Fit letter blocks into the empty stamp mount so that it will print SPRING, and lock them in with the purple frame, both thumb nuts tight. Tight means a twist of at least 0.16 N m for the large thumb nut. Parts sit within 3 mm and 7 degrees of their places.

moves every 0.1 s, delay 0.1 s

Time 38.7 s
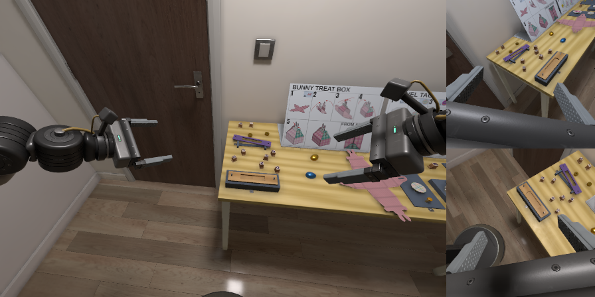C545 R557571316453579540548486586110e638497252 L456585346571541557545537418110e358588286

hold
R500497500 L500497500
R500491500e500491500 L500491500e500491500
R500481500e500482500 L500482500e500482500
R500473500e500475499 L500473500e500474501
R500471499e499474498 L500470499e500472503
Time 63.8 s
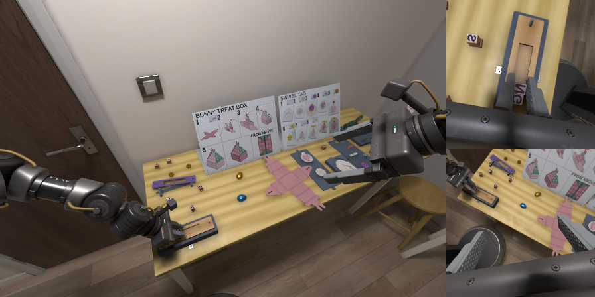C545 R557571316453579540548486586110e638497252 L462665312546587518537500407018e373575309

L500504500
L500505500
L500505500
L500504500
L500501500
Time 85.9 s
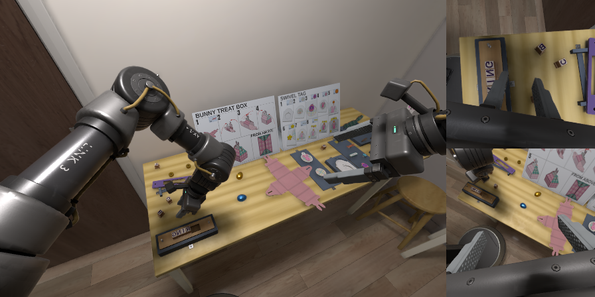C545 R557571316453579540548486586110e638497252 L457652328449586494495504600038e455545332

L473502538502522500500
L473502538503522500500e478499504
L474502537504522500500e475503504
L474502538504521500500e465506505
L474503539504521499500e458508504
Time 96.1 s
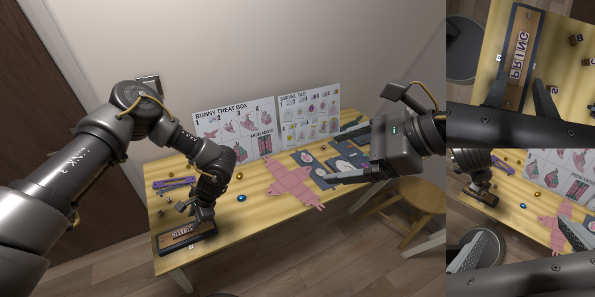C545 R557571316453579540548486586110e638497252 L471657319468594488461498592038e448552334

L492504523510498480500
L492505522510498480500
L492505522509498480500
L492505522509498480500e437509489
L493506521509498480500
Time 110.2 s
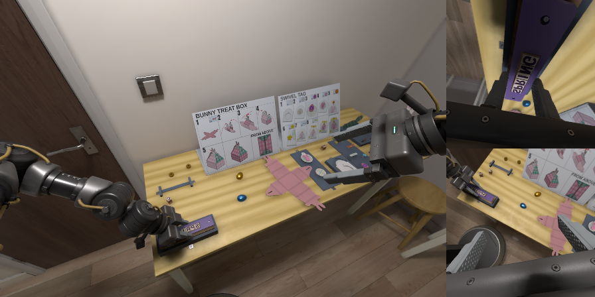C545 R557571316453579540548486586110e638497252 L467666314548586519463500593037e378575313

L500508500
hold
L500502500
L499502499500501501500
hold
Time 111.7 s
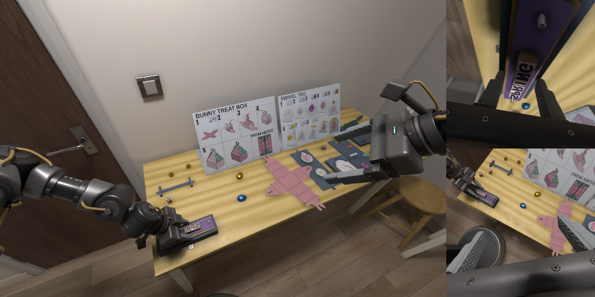C545 R557571316453579540548486586110e638497252 L467668315548586519463500593047e378577312

L500478500498498501500
L498467504495494502500e508466514
L493465515492490504494e511454518
L485470532491487506500e509452515
L479481547490485507500e509459510
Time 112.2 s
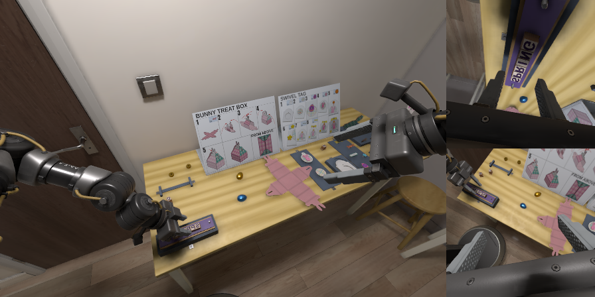C545 R557571316453579540548486586110e638497252 L466658316544588517457504590048e380566317

L475494555490485507500e507470508
L475502557491485506500e511480507
L474507558491485507500
L475506558492485507500
L475506558492485507500
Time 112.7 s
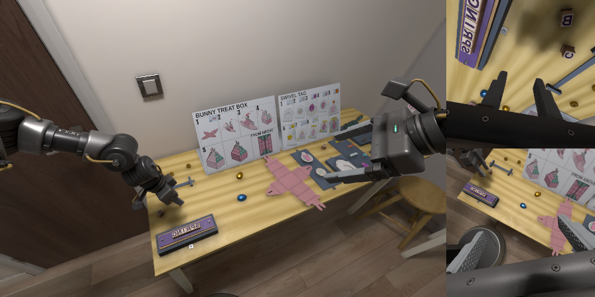C545 R557570316453579540548486586110e638497251 L455654341531594512436511576042e384552321

L475507558493484507500
L475507557494484508500e531501515
L474509557494484508500e537504518
L474512558495485508500e541515517
L477519550495485509500e545528514
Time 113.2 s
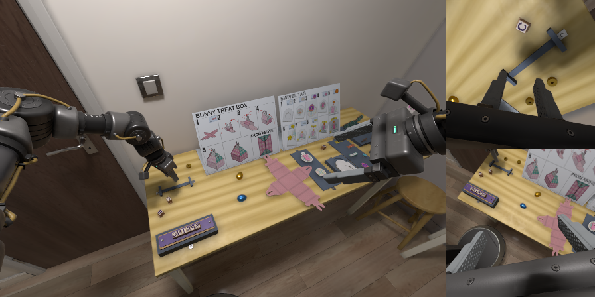C545 R557571316453579540548485586110e638497252 L443658369517598506417511555042e396553327

L482525538495484509500
L487528525496484509500
L492526513497485508500
L496519505498489506500
L498510501
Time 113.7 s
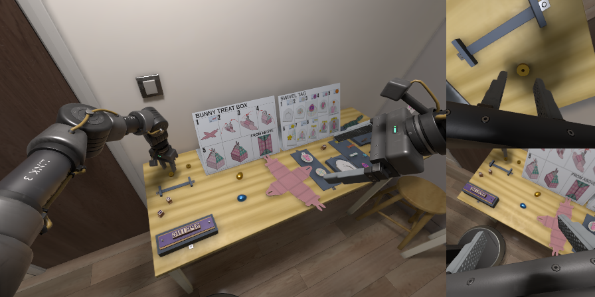C545 R557571316453579540548486586110e637497251 L435668385503600500405503532042e418567332

L499504500
L499501500501500501500
hold
hold
L501506500
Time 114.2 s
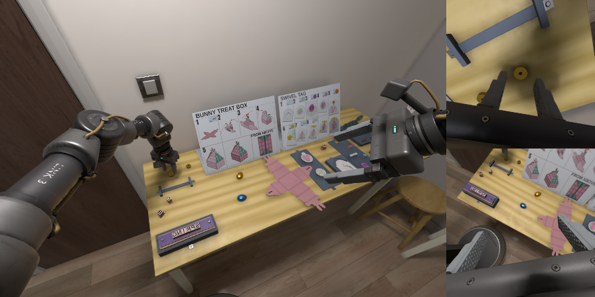C545 R557571316453579540548486586110e638497252 L434671386500600500404500527042e422570332

L501512500
L500517499
L500517500
L499515500
L500511500
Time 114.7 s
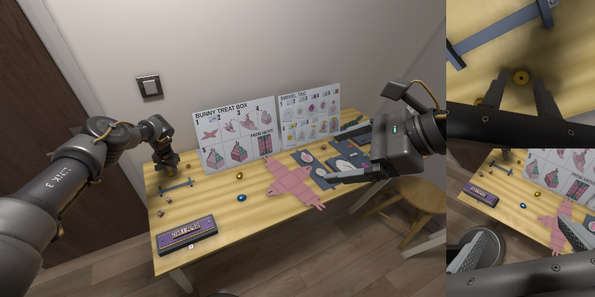C545 R557571316453579540548486586110e638497252 L434676386500600500404500527042e425575332

L500506500
hold
hold
L500500500500500500478
hold
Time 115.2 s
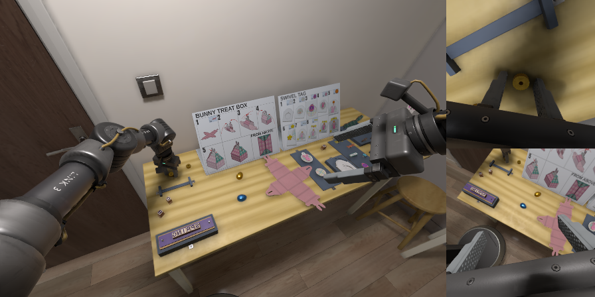C545 R557571316453579540548486586110e638497252 L434679386500600500404500527042e427578331

hold
hold
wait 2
L500492500
L500483499500501500500
L500471496500503500500
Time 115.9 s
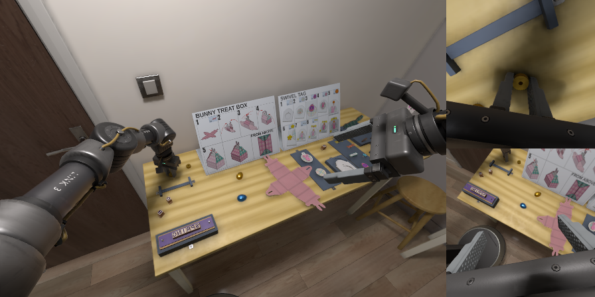C545 R557571316453579540548486586110e638497252 L434679385500600500404500527023e427577331

L501464489500505500500
L503463475500506500500
L505468461500506500500
L506477450500506500500e453474490
L507484446499507499500e461479489
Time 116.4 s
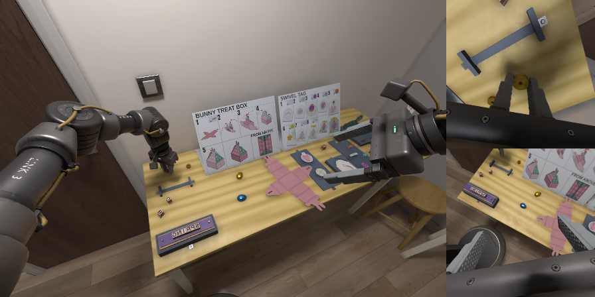C545 R557571316453579540548486586110e637497252 L435664377499600500406499534023e410562331

L508489443499507500500
L508492443499506500500
L508492443499506500500
L507492443499506499500
L507492443499507500500e487495494
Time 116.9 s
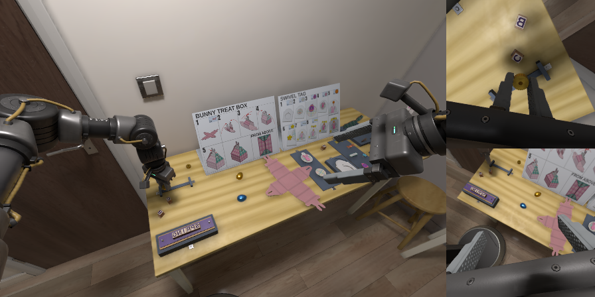C545 R557571316453579540548486586110e637497252 L439658351500600501410499544023e394556326

L508493442499507500500e491496496
L508493443499506500500e498496499
L508494444499506500500
L507498443499506500500
L507503446499507500500
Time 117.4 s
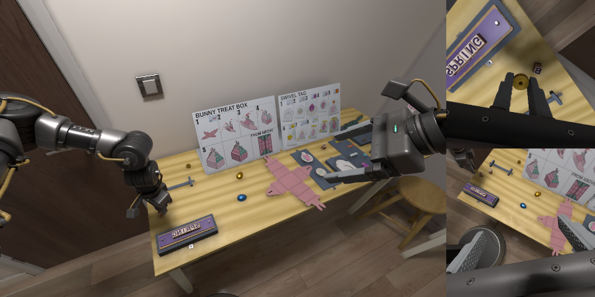C545 R557570316453579540548486586110e637497251 L442653325500600501415500553023e390553324

L505514456499507500500
L504523470499507500500
L502524484499506500500
L501519494500505500500
L500510499500504500500
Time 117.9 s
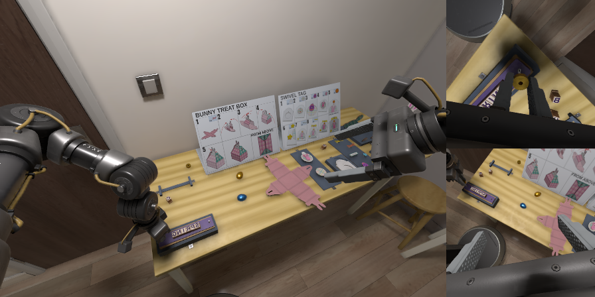C545 R557570316453579540548486586110e637497251 L445660306500600500422500562023e394562326

L500504499
hold
L500500500
hold
L500501500
L499503500
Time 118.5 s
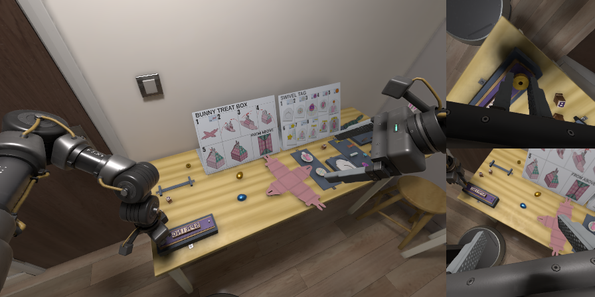C545 R557570316453579540548486586110e637497251 L445662306500600500424500565023e395565325

L499505499
L499505499
L500505499
L500504500
L500506500
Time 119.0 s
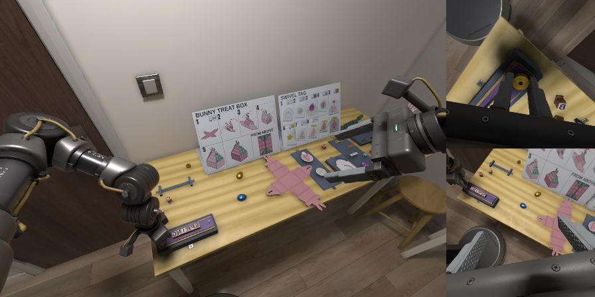C545 R557570316453579540548486586110e637497251 L445664306500600500424500565023e394566325

L500508500
L500509500
hold
hold
L500502500
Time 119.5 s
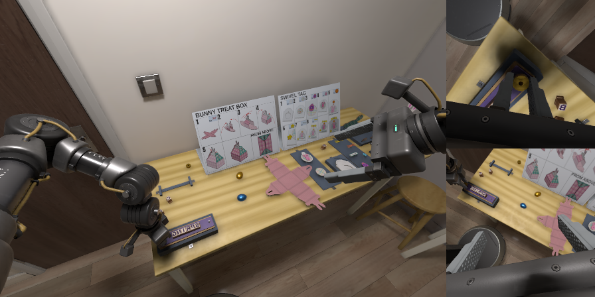C545 R557570316453579540548485586110e637497252 L444665306500600500424500565023e394567325

L500497500500500500500
L500493500
hold
L500498499
L500501499
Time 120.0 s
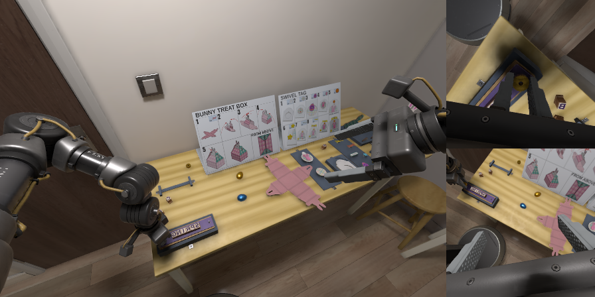C545 R557570316453579540548486586110e637497251 L445664305500600500424500565023e394566325

L500503500
L500504500e500501500
L500504500e501500500
L500504500
L500505500
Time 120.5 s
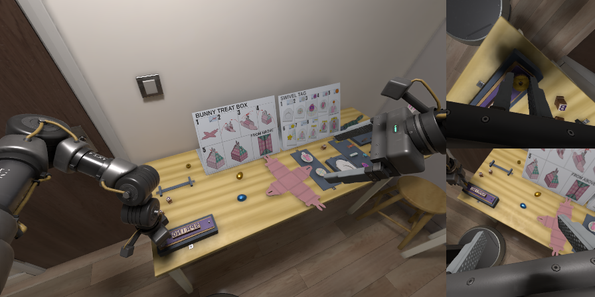C545 R557571316453579540548486586110e638497252 L445666305500600500424500565022e395568325

L499505500
hold
hold
hold
L499500499
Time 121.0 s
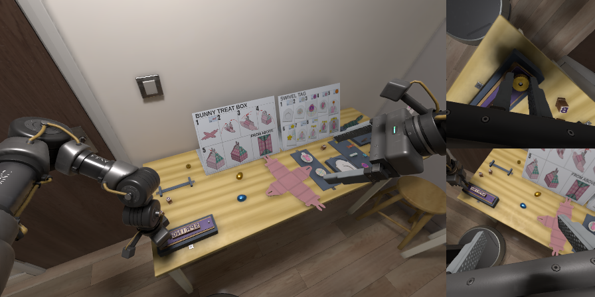C545 R557571316453579540548486586110e637497252 L445668306500600500424500565023e394569325

hold
L499500499500512500500
L500500500500532500500
L500500500500550500500
L500500500500558500500e503496502
L500500500500559500500
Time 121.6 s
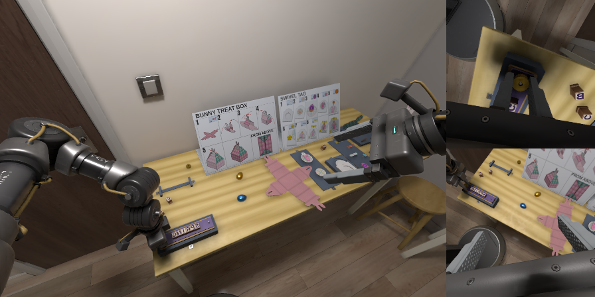C545 R557571316453579540548486586110e638497252 L445668306500600500459500591022e394569325

L500500500500559500500
L500500500500559500500
L499500500501559500500e501496502
L499500500501559500500
L500500501500559500500
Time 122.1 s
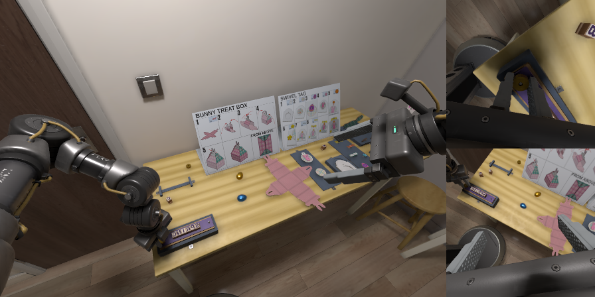C545 R557571316453579540548486586110e638497252 L445668306500600500553500585023e395568325

L500500501500558500500
L500500501500559500500
L499500500501559500500e502496502
L500499500501559500500
L500499500500559500500
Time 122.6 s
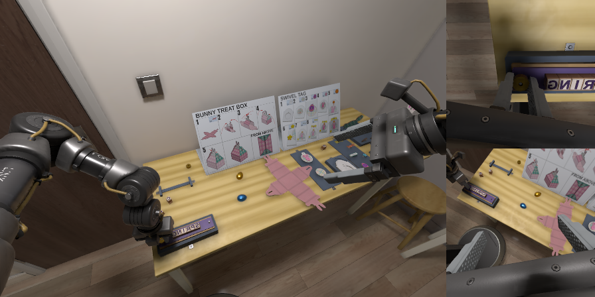C545 R557571316453579540548486586110e638497252 L445668306500600500600500505023e396567326

L500499500500559500500
L500500500500559500500e496506497
L500500500500559500500
L500500500500559500500
L500499500500559500500
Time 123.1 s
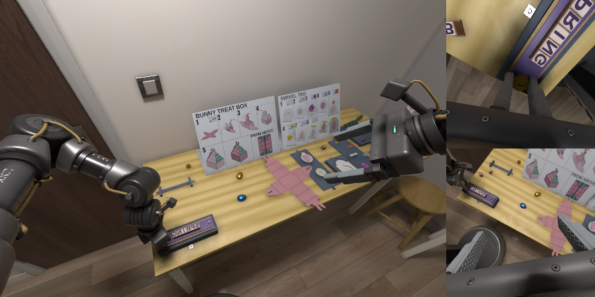C545 R557571316453579540548486586110e638497252 L445668306500600500560500420022e396568325

L500499500500559500500
L500499500500559500500
L500500500500559500500
L500500500500558500500e503498501
L500499500500559500500
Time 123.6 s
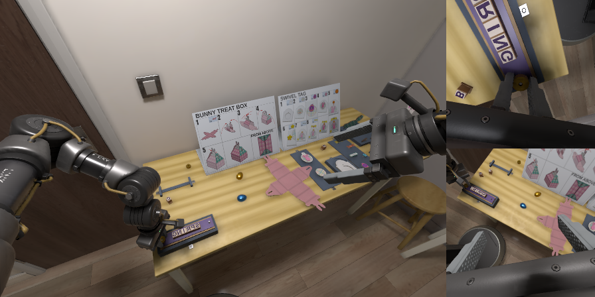C545 R557571316453579540548486586110e638497252 L445668306500600500467500405022e396568325

L500499500500559500500
L500499499500559500500e500498501
L500500499500558500500
L500500500500547500508
L500499500500527500500e501497501
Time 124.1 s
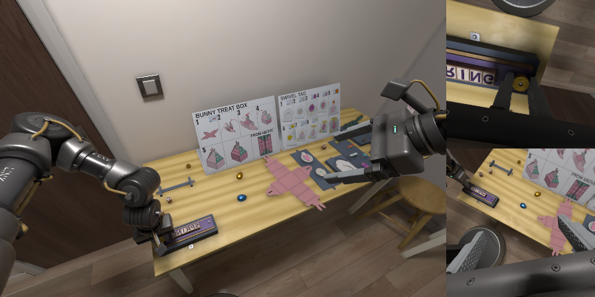C545 R557571316453579540548486586110e638497252 L445668306500600500404500473022e396567326

hold
hold
L500501500500488500500
L500500500500466500500
L500500500500447500500e498501500
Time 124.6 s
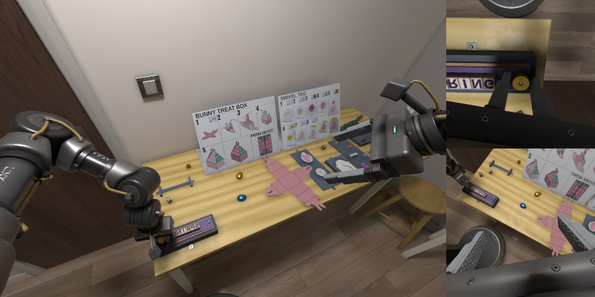C545 R557571316453579540548486586110e637497252 L445668306500600500402500478030e396566326

L500500499500438500500
L500500500500437500500
L500500500500436500500e497502499
L500500500500437500500
L499500500500436500500e499500499
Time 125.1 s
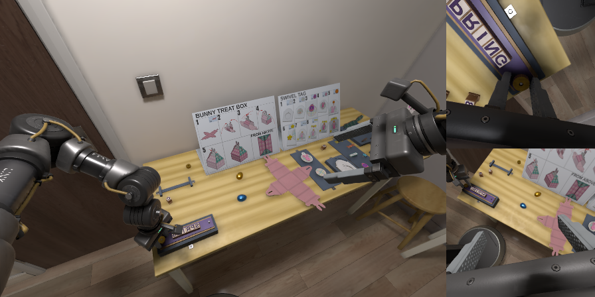C545 R557571316453579540548486586110e637497252 L445668306500600500467500406030e396568326

L500500500501437500500
L500500500501436500500
L500500499500437500500
L500500500500437500500e498501500
L500500500500437500500
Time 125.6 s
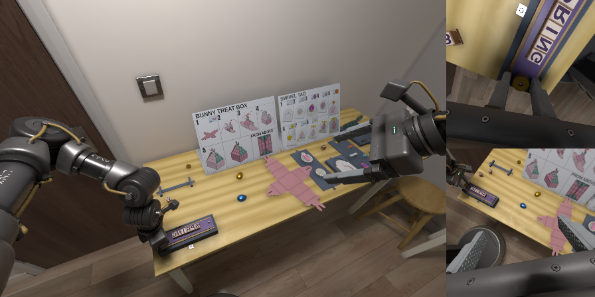C545 R557571316453579540548486586110e637497252 L445668306500600500565500424030e395569325

L500500500500436500500
L500499500500437500500e499501499
L500500500500437500500
L500500500501437500500
L500500500500437500500e500500500
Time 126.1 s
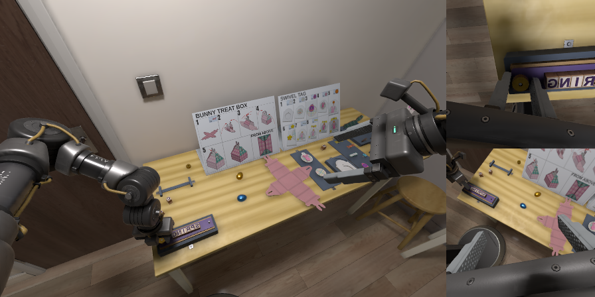C545 R557571316453579540548486586110e638497252 L445668306500600500598500518030e394569325

L500499500500436500500
L500500500500437500500
L500500500500437500500
L500500500500437500500
L500500500500437500500e500501500
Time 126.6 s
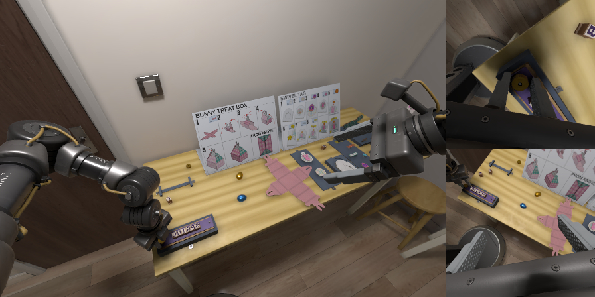C545 R557571316453579540548486586110e637497252 L445668306500600500534500594030e393570324

L500500499500437500500
L500500500500437500500
L500500500500436500500e499502499
L500500500500437500500
L500500500500436500500
